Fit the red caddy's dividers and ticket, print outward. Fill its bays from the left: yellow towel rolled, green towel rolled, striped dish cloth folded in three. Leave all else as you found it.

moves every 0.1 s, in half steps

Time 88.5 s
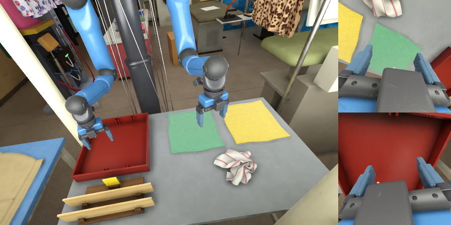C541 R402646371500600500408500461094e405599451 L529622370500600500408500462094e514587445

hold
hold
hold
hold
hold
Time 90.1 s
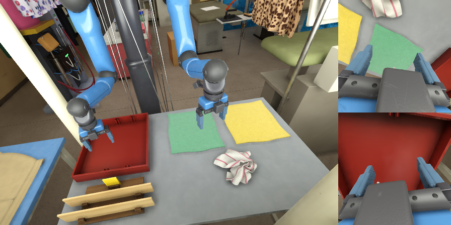C541 R402649371500600500409500460094e405602450 L529625370500600500408500461094e514590445

R524490471498476495500
R533488459498466495484 L500500500
R537486448496458494500
R540486445496454494481
R542484446497454492500
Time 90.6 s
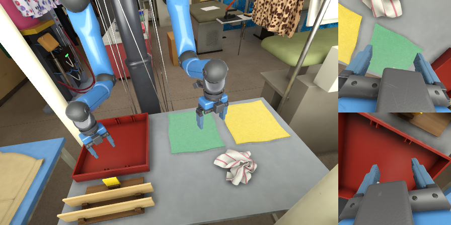C541 R411646359505600498427502431070e405601439 L529625370500600500408500461094e514590445

R542484446497456492492
R542484446495454492500
R542484446495454492493
R542484446496456494500
R542482446496456494493
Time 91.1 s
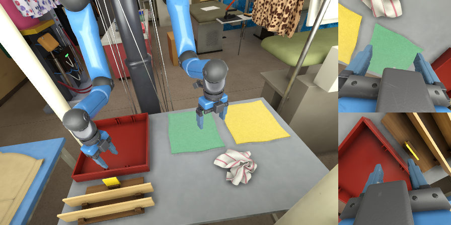C541 R423642344513599499464504407055e408598423 L529625370500600500408500461094e514590445

R540482445495454492500
R540484445495454492492
R539484449496458494500
R534486455496462494500
R527490468498472495500
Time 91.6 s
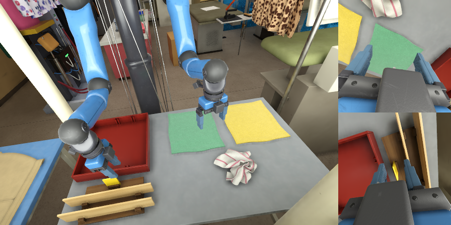C541 R434638329519598502505501400040e411592406 L529625370500600500408500461094e514590445

R516492480497484497500
R507496492498492499500
R501498498
hold
hold
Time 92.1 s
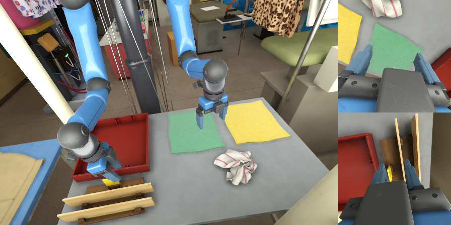C541 R436637327520598503513500401040e412590403 L529625370500600500408500461094e514590445

R499510497
R498522493500500500495
R495540485
R493556480498500499493
R494562483
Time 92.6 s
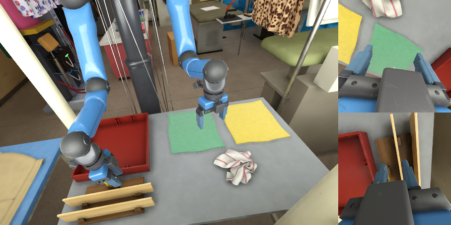C541 R435645324520598503513500401033e412589401 L529625370500600500408500461094e514590445

R495558485
R497550492
R499542497
R500540500
R500536500
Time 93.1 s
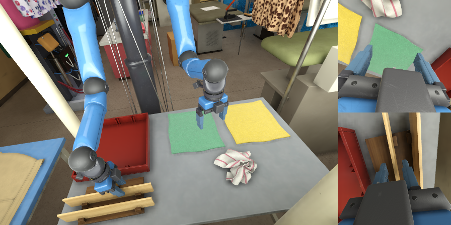C541 R434659322521598502513500401033e412587398 L529625370500600500408500461094e514590445

R500522500
R500506500
hold
R499498502500500500466
hold
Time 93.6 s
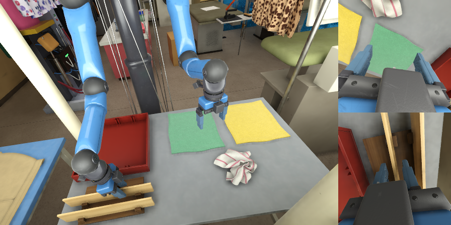C541 R434662322521598502513500401033e412587397 L529625370500600500408500461094e514590445

hold
R500500500
hold
hold
hold
hold
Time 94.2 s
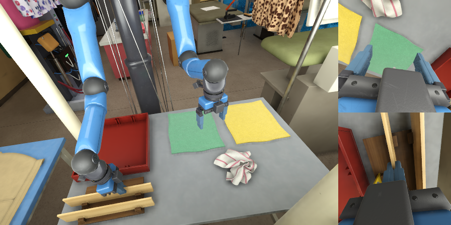C541 R434662322521598502513500401005e412587397 L529625370500600500408500461094e514590445

R500490500
R500476500
R500456500
R499438502
R500430504500502500500
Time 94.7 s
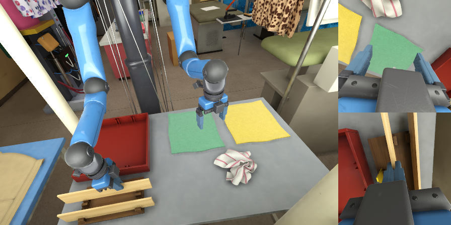C541 R434651322521598502512499401005e412588399 L529625370500600500408500461094e514590445

R500432506503504499500
R500446517503514499500
R499462532502526501500
R497480548502538501500
R495494558502548501500
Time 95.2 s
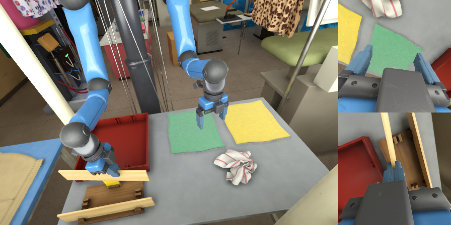C541 R434640330521598498488500401005e411593408 L529625370500600500408500461094e514590445

R495500564502552501500
R495500564502552501500
R493500564501552503500
R493500564501552503500
R493500564502552501500
